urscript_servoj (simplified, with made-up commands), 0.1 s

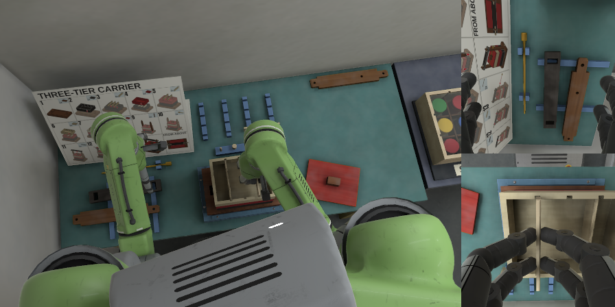R joints -25 -59 82 88 60 -146 -7, 310 -87 217, 0 2 -100, -1 100 2, 0, tips 18 -7 147, 18 8 146, -18 8 146, -18 -8 146. L joints 2 -33 60 86 61 -149 59, 391 210 173, 0 0 -100, -100 0 0, 126, tips 18 74 147, 18 -74 147, -18 -74 147, -18 74 147. Torso joints 828. Base. Camera 94 4 1235, 26 -3 -96, -15 -99 -1
right: servoj([-0.4350, -1.0220, 1.4354, 1.5446, 1.0459, -2.5560, -0.1146])
right: rq_move(255)
right: set_thumb([0.018, -0.007, 0.147])
right: set_index([0.018, 0.008, 0.146])
right: set_middle([-0.018, 0.008, 0.146])
right: set_ring([-0.018, -0.008, 0.146])
left: servoj([0.0377, -0.5800, 1.0431, 1.5094, 1.0564, -2.5926, 1.0224])
left: rq_move(0)
left: set_thumb([0.018, 0.074, 0.147])
left: set_index([0.018, -0.074, 0.147])
left: set_middle([-0.018, -0.074, 0.147])
left: set_ring([-0.018, 0.074, 0.147])
set_torso([0.828])
set_base([0.000, 0.000, 0.0000])

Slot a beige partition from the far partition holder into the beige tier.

right: servoj([-0.4504, -0.9927, 1.3832, 1.5461, 1.0033, -2.5251, -0.1385])
right: set_thumb([0.018, 0.004, 0.142])
right: set_index([0.018, -0.007, 0.140])
right: set_middle([-0.018, -0.007, 0.140])
right: set_ring([-0.018, 0.006, 0.140])
set_base([0.000, 0.000, 0.0001])
